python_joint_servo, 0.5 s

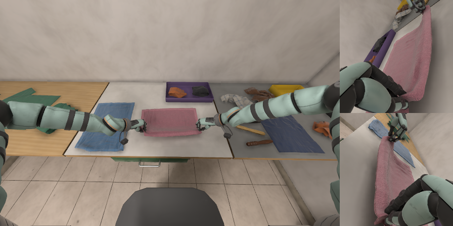R joints 92 59 -129 99 40 16 35, 462 -171 891, 7 16 -98, 38 91 17, 0, tips 9 30 105, 17 38 104, 3 43 107. L joints 80 63 -110 111 8 -19 91, 456 149 891, 12 -13 -99, -67 72 -17, 0, tips 13 -32 105, 18 -45 106, 3 -45 106. Torso joints 310. Base. Head 0 45. Camera 106 0 1437, 66 0 -75, 0 -100 0
right.servo_j([1.605, 1.022, -2.243, 1.726, 0.706, 0.286, 0.604])
right.gripper.move(0.000)
right.move_thumb(0.009, 0.030, 0.105)
right.move_index(0.017, 0.038, 0.104)
right.move_middle(0.003, 0.043, 0.107)
left.servo_j([1.392, 1.100, -1.923, 1.932, 0.143, -0.326, 1.590])
left.gripper.move(0.000)
left.move_thumb(0.013, -0.032, 0.105)
left.move_index(0.018, -0.045, 0.106)
left.move_middle(0.003, -0.045, 0.106)
torso.move(0.310)
base.move(0.000, 0.000, 0.000)
head.move(-0.001, 0.787)

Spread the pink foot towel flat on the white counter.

right.servo_j([1.716, 0.899, -2.410, 1.788, 0.665, 0.206, 0.673])
right.move_thumb(0.019, 0.074, 0.078)
right.move_index(0.015, 0.015, 0.089)
right.move_middle(0.005, 0.026, 0.096)
left.servo_j([1.579, 0.977, -2.178, 1.954, 0.300, -0.313, 1.524])
left.move_thumb(0.019, -0.073, 0.078)
left.move_index(0.015, -0.015, 0.089)
left.move_middle(0.004, -0.030, 0.097)
head.move(-0.002, 0.788)
